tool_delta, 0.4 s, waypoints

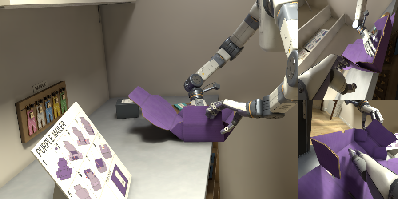R 206 548 1625, 6 100 -4, 6 -4 -100, 30, tips 55 104 74, 26 143 97, 4 154 102, -18 147 96, -40 123 85. L 219 442 1374, -68 71 19, 42 59 -69, 60, tips 16 -12 125, 21 -84 125, 4 -89 125, -12 -90 122, -28 -92 108. Base. Camera 1335, -2 23 97, 100 8 0

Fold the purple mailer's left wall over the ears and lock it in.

R501497505504501500485t500500500i500500500m499487513r500500500l500499501 L515467519504499519505t500505500i501497500m500503500r500503500l500503501
